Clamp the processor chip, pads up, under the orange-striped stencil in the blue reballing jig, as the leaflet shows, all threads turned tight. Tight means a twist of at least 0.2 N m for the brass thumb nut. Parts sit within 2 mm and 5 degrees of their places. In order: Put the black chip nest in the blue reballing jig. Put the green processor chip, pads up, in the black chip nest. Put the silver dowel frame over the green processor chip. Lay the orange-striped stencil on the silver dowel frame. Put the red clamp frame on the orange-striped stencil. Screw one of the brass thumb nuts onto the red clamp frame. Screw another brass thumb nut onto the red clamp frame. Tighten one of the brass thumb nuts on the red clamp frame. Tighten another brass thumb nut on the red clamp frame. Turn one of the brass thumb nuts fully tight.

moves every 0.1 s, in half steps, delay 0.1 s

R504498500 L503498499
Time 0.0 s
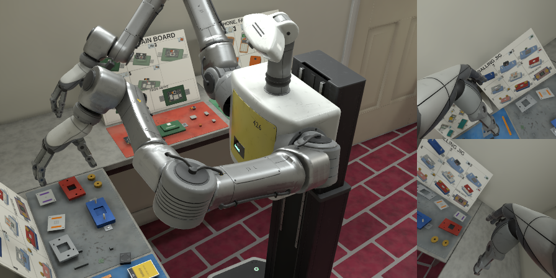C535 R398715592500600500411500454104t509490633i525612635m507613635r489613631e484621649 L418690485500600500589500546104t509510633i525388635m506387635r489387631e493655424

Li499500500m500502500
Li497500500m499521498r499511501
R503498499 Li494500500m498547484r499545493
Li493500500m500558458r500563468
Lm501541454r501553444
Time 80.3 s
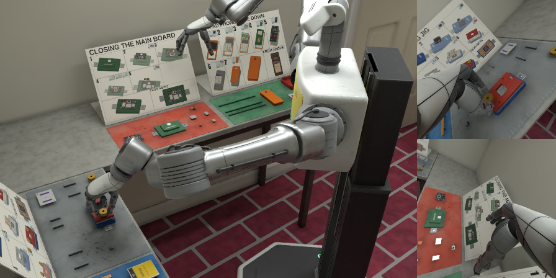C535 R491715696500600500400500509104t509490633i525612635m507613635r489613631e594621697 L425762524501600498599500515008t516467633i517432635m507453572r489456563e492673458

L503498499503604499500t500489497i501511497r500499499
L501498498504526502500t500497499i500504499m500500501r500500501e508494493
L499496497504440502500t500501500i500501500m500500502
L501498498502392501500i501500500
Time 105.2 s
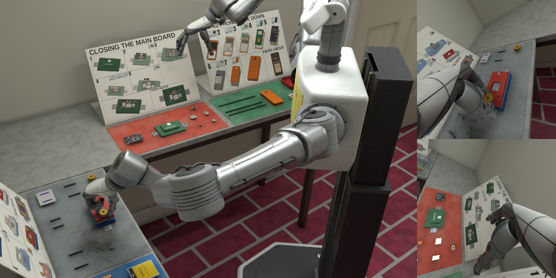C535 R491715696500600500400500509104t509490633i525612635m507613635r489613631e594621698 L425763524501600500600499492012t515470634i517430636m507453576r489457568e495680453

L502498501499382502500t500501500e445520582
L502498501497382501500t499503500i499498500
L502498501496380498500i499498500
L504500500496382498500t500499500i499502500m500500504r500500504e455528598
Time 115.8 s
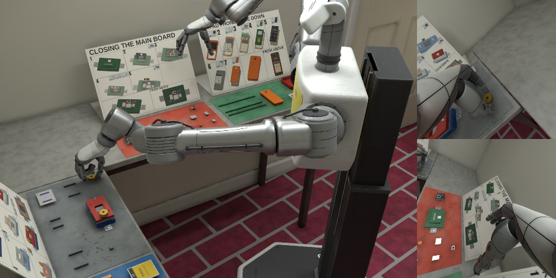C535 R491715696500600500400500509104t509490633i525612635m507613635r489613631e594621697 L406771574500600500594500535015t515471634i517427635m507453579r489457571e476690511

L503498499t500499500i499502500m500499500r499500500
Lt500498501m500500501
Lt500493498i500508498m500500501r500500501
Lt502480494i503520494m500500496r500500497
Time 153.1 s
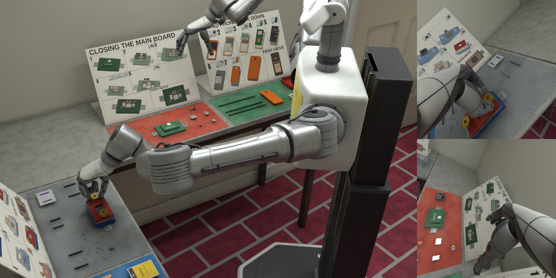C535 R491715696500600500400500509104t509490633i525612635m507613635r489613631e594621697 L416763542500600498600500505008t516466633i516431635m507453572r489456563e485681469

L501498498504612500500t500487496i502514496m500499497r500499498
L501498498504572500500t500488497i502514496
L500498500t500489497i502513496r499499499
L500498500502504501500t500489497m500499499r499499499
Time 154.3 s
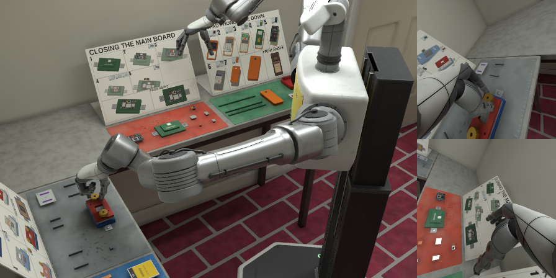C535 R491715695500600500400500509104t509490633i525612635m507613635r489613631e594621697 L416763541501600501600499492010t516468634i517429635m507454577r489457568e486681467

L501500498497558501500t501486496i502514496r500500497e513490477
L502500496498606499500t501487497i502512497m500500497r500500497
L503498497500610500500t501487497i502511497m500500497r500499497
L501498498502572501500t501489497m500500497r500499497e504466495
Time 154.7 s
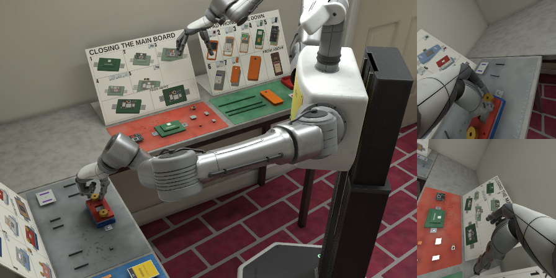C535 R491715695500600500400500509104t509490633i525612635m507613635r489613631e594621697 L416763542501600499597499474008t516466634i516430635m507453574r489456566e487679466

L501498498502528501500t500490497i501510497m500500497r500499497
L500498500502506501500t500491498i501509498m500500497
Lt500491497i501508498m500499498r500499498
Lt500491497m500499498
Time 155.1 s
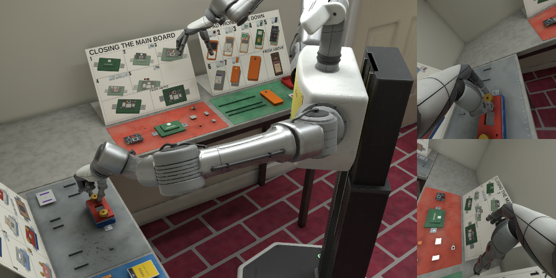C535 R491715696500600500400500509104t509490633i525612635m507613635r489613631e594621697 L416763542500600500583500444009t516467634i516431635m507453570r489455562e488675465

L501500498500492500500t500493498i501505499
L503500499500454500500t500498500i500502500m500501500
L503500499500412500500t500500501i500499500m500501501r500501501e489542515
L501500498500386500500t500501500
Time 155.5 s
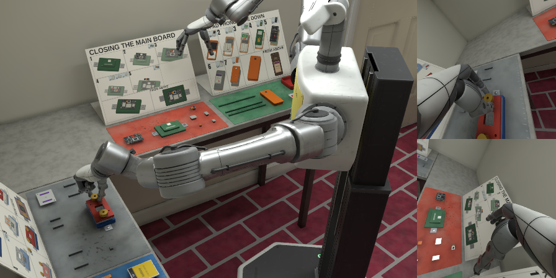C535 R491715696500600500400500509104t509490633i525612635m507613635r489613631e594621697 L416763542501600500593500463011t515468634i516430636m507453569r489454561e487680465

L501498498500382500500t500501500e467528566
L501498498499382502500t500501500i500499500
L502496501497382501500t500503500i500497500e463518600
L502498501496382500500
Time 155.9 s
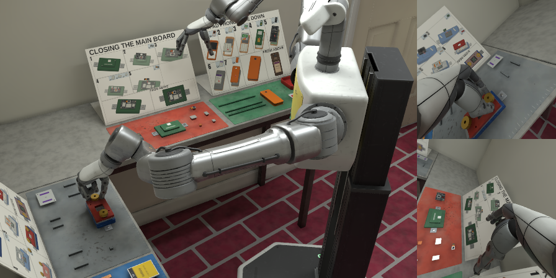C535 R491715696500600500400500509104t509490633i525612635m507613635r489613631e594621697 L415763541500600502594499534013t515470635i516429635m507453569r489455561e483684474

L502496501496382500500i500499500
L504500500496382498500t500502500m500500505r500501504e478532615
L505498498496388498500t500501500m500500507r500501506
L504496500496428498500m500500507r500501506
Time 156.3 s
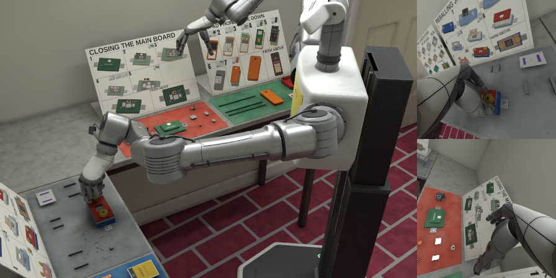C535 R491715696500600500400500509104t509490633i525612635m507613635r489613631e594621697 L415763541500600501538499592016t515472634i516427635m507453570r489455562e477689495

L505498498498470499500m499500505r500500505
Lr500500504
L503498497t501497500i500501500m500499503
Lt501494500i500505500
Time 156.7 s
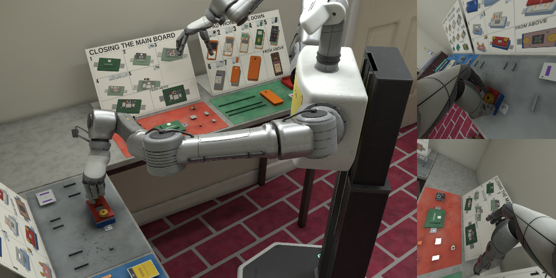C535 R491715696500600500400500509104t509490633i525612635m507613635r489613631e594621697 L416763541500600500507500600016t515473634i516427635m507454578r489456570e476692503

hold
Lt500498500i500505500
Lt500495499i500505499
Lt502483495i503516495m500500498r500500498
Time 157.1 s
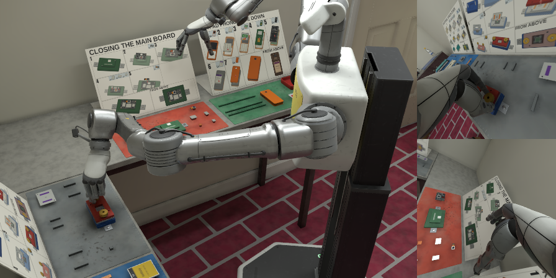C535 R491715696500600500400500509104t509490633i525612635m507613635r489613631e594621697 L416763541500600500507500600011t515469635i516430636m507453580r489456571e476692504

Lt503472489i505526489m500500496r500500497
Lt503468487i505529487r500500497
Lt503469488i504529488m500500497r500500497
Lt503470488m500500497r500500497
Lt504469488m500500497r500500497
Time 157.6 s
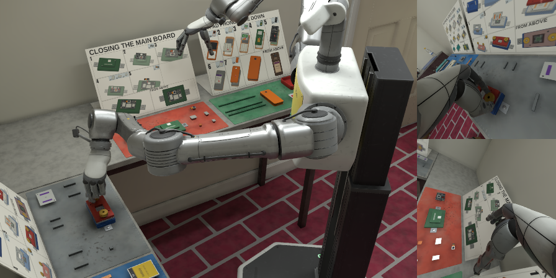C535 R491715696500600500400500509104t509490633i525612635m507613635r489613631e594621697 L416763541500600500507500600009t516467634i518432635m507453575r489456567e476692504

Lt504469488m500500497r500499497
Lt503469488m500500497r500499497
L501498498500504500500t503469488m500500497r500499497
L501498498500518500500t503469488m500500497r500499497
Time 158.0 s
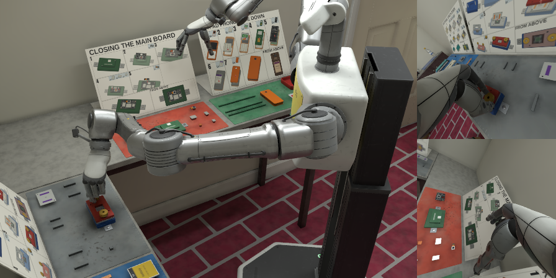C535 R491715696500600500400500509104t509490633i525612635m507613635r489613631e594621697 L416763541500600500507500600009t516467634i516432635m507453571r489455563e476692503

L501498498500536500500t503469488m500499497
L499498497500546500500t503470488r500499499
L499498497500548500500t503470488e502486466
Re497506505 L499498497502548501500t503470488
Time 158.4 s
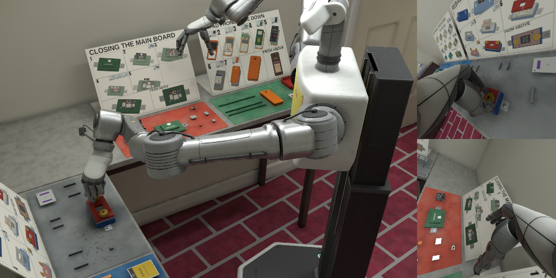C535 R491715696500600500400500509104t509490633i525612635m507613635r489613631e594621697 L416763541500600500528500596009t516466634i516431635m507452568r489454561e477691499

L499498497502548501500t503470488
L500498500502548501500t503470488
L500498500502548501500t503470488
L498498499502548501500t503470488i506530487
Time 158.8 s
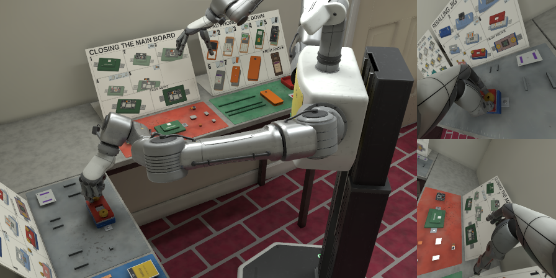C535 R491715696500600500400500509104t509490633i525612635m507613635r489613631e594621697 L416763541500600500558500582009t516466634i516431635m507452568r489454561e478687490

L500498500500548500500t503470488
L500498500500548500500t503470488e510488465
L500498500502548501500t503470488
L500498500502548501500t503470488
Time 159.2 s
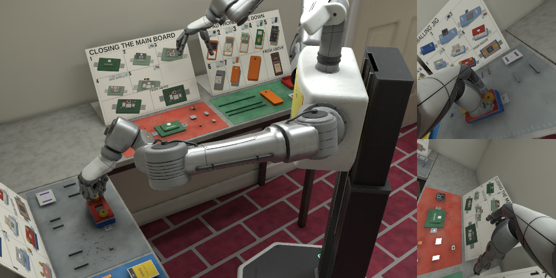C535 R491715696500600500400500509104t509490633i525612635m507613635r489613631e594621697 L416763541500600499581500558009t516466634i516432635m507452568r489454561e480685482

L500498500502548501500t503470488
L501498503503548499500t503470488e513490466
L501498503503548499500t503470488
L501496503502548501500t503470488
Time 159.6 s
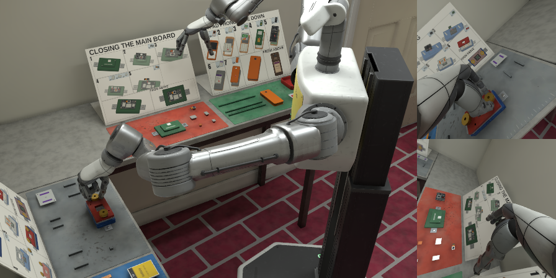C535 R491715695500600500400500509104t509490633i525612635m507613635r489613631e594621697 L416763541500600499596500528009t516467634i516432635m507452568r489454561e483683474

L501498503502548501500t503470488
L501498503502548501500t503470488
L501496503502550501500t502470488e512488479
L503496503502550501500t502470488
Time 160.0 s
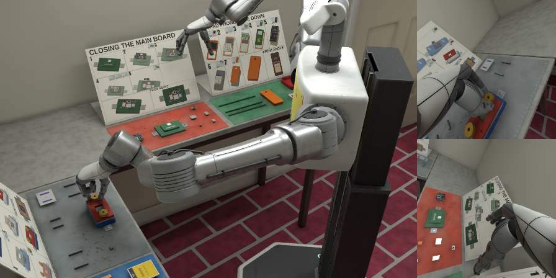C535 R491715695500600500400500509104t509490633i525612635m507613635r489613631e594621698 L416763541500600499600500495009t516467634i516432635m507452568r489454561e486682468

L503496503502548501500t502470488
L503498503503548499500t502470488
L503498503503548499500t502470488
L503496503501548498500t502470488
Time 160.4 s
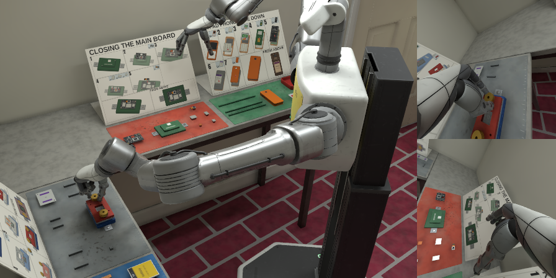C535 R491715695500600500400500509104t509490633i525612635m507613635r489613631e594621698 L415763541500600500591500458009t516467634i516432635m507452568r489454561e488678464

L505498504500544500500t502470488e495460515
L505498504502528501500t502470488
Lt502470488
Lt502470488
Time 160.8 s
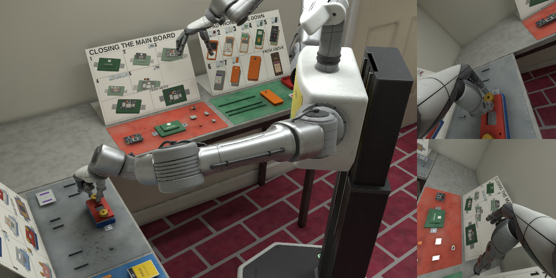C535 R491715695500600500400500509104t509490633i525612635m507613635r489613631e594621697 L415763541500600500578500437009t516467634i516432635m507452568r489454561e487672465

Lt502470488
L503498499500500500500t502470488
Lt502470488
Lt502470488
Lt502470488
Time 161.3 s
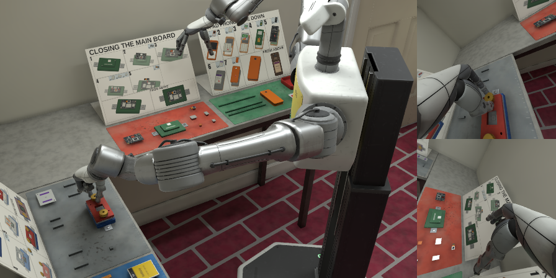C535 R491715696500600500400500509104t509490633i525612635m507613635r489613631e594621697 L415763541500600500577500437009t516466634i516432635m507452568r489454561e487672465

L503498499t502470488
Lt502470488
Lt502470488
Lt502470488
Lt501472489i505528488
Lt500486496i502514496
Lt500501500i499500500
hold
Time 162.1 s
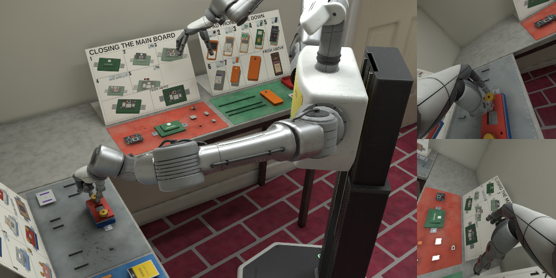C535 R491715695500600500400500509104t509490633i525612635m507613635r489613631e594621697 L415763541500600500578500437009t516467634i518431636m507452568r489454561e487672465

Li499500500
Lt500500499i500500499
Lt500501500i500499500
Lt499505500i500495500m500500501r500500501
Lt498509500i500490500m500502504r500502505
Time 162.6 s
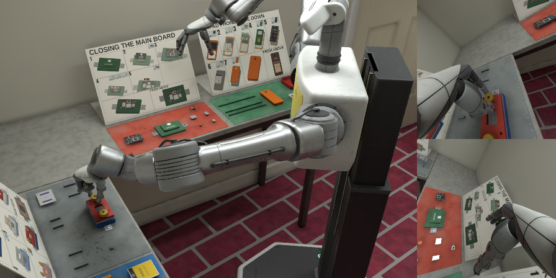C535 R491715696500600500400500509104t509490633i525612635m507613635r489613631e594621697 L415763541500600500577500437013t515470634i516429635m507452568r489454561e487672465

Lt499507500i500493500m499501508r500501506
Li500497500m499502508r500501506
Li500501500m500500507r500501506
Lm500501503
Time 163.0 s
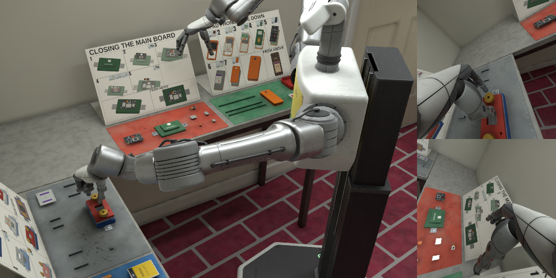C535 R491715696500600500400500509104t509490633i525612635m507613635r489613631e594621697 L415763541500600500577500437024t514477634i516421635m507453575r489455567e487672465

Lm500500502
Lt500499500m500499502r500500501
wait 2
L505498504
L507498508500494500500t500498500i500502500
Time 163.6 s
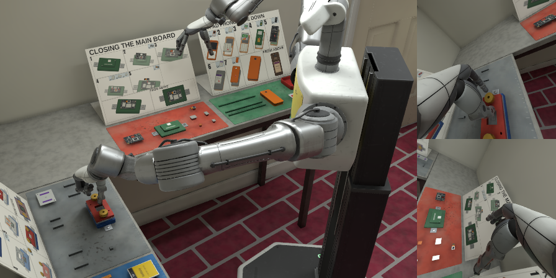C535 R491715696500600500400500509104t509490633i525612635m507613635r489613631e594621697 L415763541500600500577500437023t514477634i516422635m507453580r489456571e487672465

L507498508499458497500t500497500i500503500
L504498502501416498500t500499500i500501500
L503498499501390503500t500498500i500503500e486552522
L501498498499382502500t500499500i500501500
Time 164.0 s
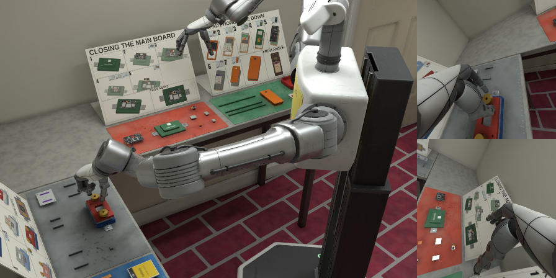C535 R491715696500600500400500509104t509490633i525612635m507613635r489613631e594621697 L416763542502600500592498461020t514474634i516423635m507453580r489456571e487678465

L502498501499382502500e464522578
L502498501497388501500
L502496501496424500500
L504498500496468500500
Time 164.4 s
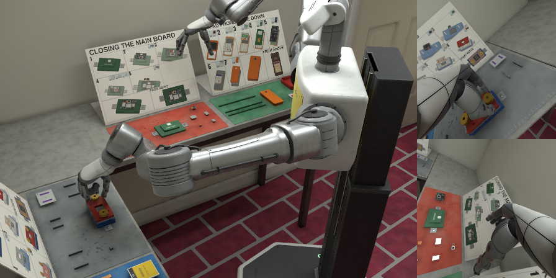C535 R491715696500600500400500509104t509490633i525612635m507613635r489613631e594621698 L416763542500600502588499548019t515474634i516424636m507453580r489456571e481685480

hold
hold
L500500496500500500500
L497502497
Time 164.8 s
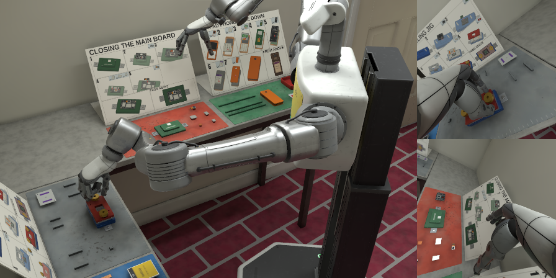C535 R491715695500600500400500509104t509490633i525612635m507613635r489613631e594621697 L416763542500600500585500553019t515474634i516424636m507453580r489456571e480685481

hold
hold
hold
L502498496t501497500i500504500
Lt501495500i500505500
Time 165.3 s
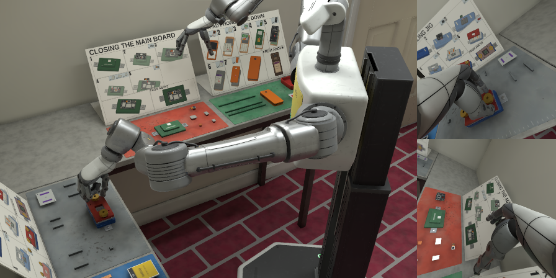C535 R491715696500600500400500509104t509490633i525612635m507613635r489613631e594621698 L416763542500600500584500554019t515474634i516424636m507453580r489456571e480685481

Li500505500
Lt501496500i500506500
Lt501496500i500505500
Lt500500499i500502500
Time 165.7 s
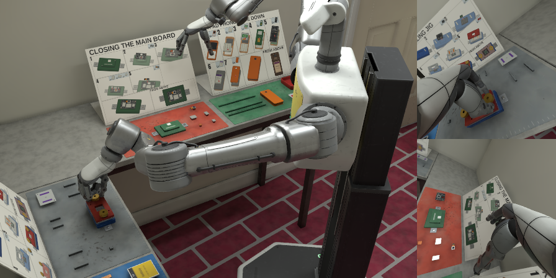C535 R491715696500600500400500509104t509490633i525612635m507613635r489613631e594621698 L415763542500600500584500554012t515469634i517429636m507453580r489456571e480685481

Lt501489497i502512496m500500498r500500499
Lt502478492i504523491m500500496r500500497
Lt503470489i505530487
Lt503471489m500500497r500500497
Lt503471489m500500497r500500497
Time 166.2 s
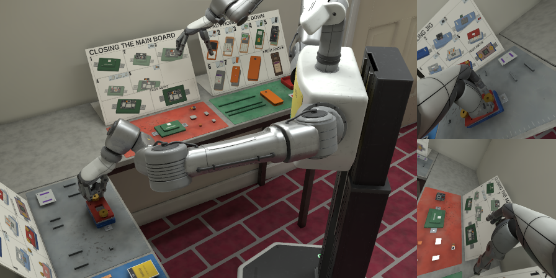C535 R491715696500600500400500509104t509490633i525612635m507613635r489613631e594621698 L415763541500600500584500554009t516467634i518432635m507453577r489456569e480685481

Lt503471489m500500497r500500497
Lt503471489m500500497r500500497
Lt503471489m500500497r500499497
Lt504471488m500500497r500499497
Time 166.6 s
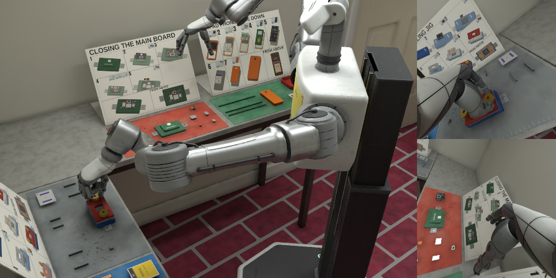C535 R491715696500600500400500509104t509490633i525612635m507613635r489613631e594621698 L416763541500600500584500554008t516467634i519432635m507453573r489456565e480685481

L503498499500506500500t504471488m500500497r500499497
L503498499500518500500t504471489m500500497r500499498
L503498499500528500500t504472489m500499498
L501498498500532500500t504472489i503530487m500499498r500498499e507492479
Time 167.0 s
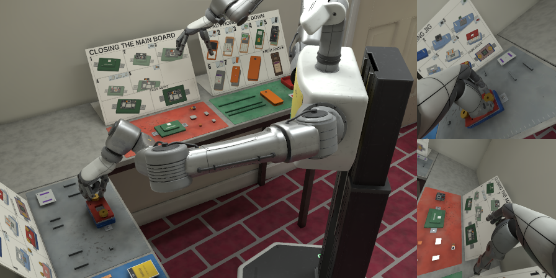C535 R491715696500600500400500509104t509490633i525612635m507613635r489613631e594621698 L416763541500600500587500549008t516466633i519432635m507453569r489455561e481685479

L502498501500532500500t504471489
L503498499502532501500t504471489i504529487
L503498497503532499500t504471489
L503498499501532498500t504471489
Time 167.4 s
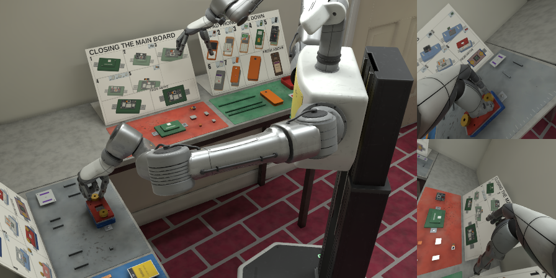C535 R491715696500600500400500509104t509490633i525612635m507613635r489613631e594621698 L416763542500600499596500528009t516467634i516432635m507452568r489453560e483684475

L501498498500524500500t504472489
Lt504472489
L503498499502504501500t504471489
Lt504471489
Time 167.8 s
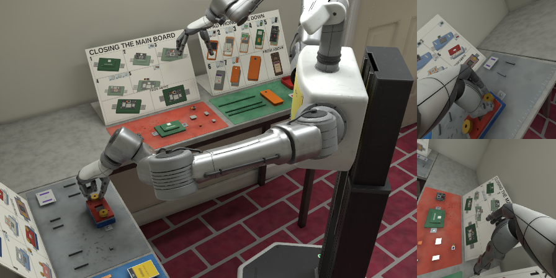C535 R491715696500600500400500509104t509490633i525612635m507613635r489613631e594621698 L416763542500600499599500512009t516467634i516432635m507452567r489453560e484683471

Lt504472489
Lt502485496i503516495
Lt500499500i500501500
Lt500501500i500499500
hold
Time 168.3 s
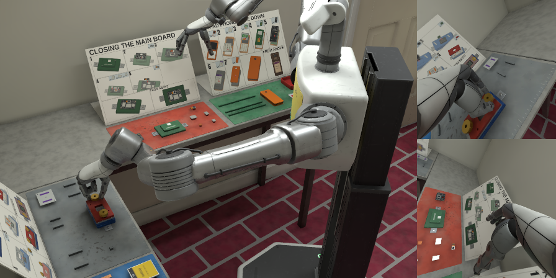C535 R491715696500600500400500509104t509490633i525612635m507613635r489613631e594621698 L416763542500600500599500512011t516468634i516430636m507452567r489453560e484683471

Lt500501500i500500499
hold
Lt499505500i500496500m500500501
Lt499505500i500495500m500500502r500502505
Lm500502508
Lt500501500i500499500m500502508r500501506
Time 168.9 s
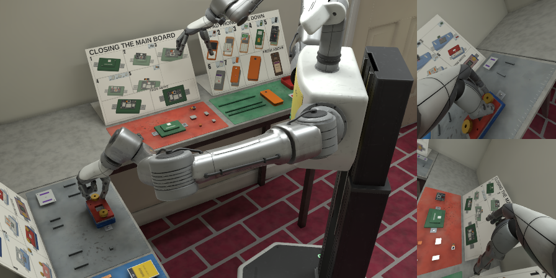C535 R491715696500600500400500509104t509490633i525612635m507613635r489613631e594621698 L416763542500600500599500512017t515472634i516426635m507452568r489454561e484683471

Lm500501508r500501506
Lm500499505
Lm500500502r500501504
Li500501500m499499502r500501502
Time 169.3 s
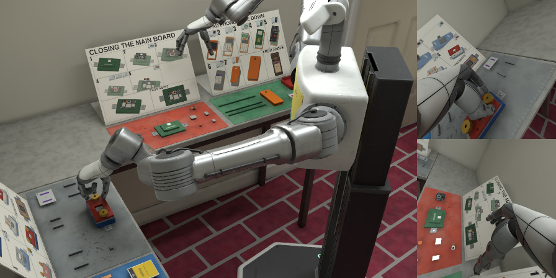C535 R491715696500600500400500509104t509490633i525612635m507613635r489613631e594621698 L416763542500600500599500512018t515473634i516424635m507454578r489456569e484683471

hold
L501498498500474500500t500501500e489500524
L501498498500430500500m500500501
L501498498500396500500e470516585
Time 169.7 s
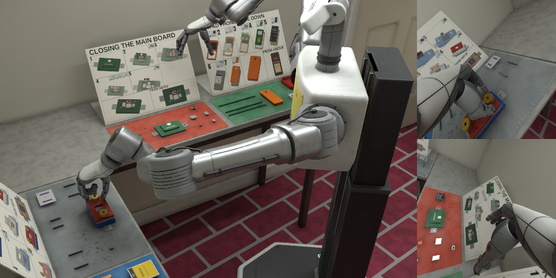C535 R491715695500600500400500509104t509490633i525612635m507613635r489613631e594621697 L415763541500600501595500532019t515474634i516425635m506453580r489457571e482684475

L503498499498384499500
L504498502498408499500
L506500501496450498500
hold
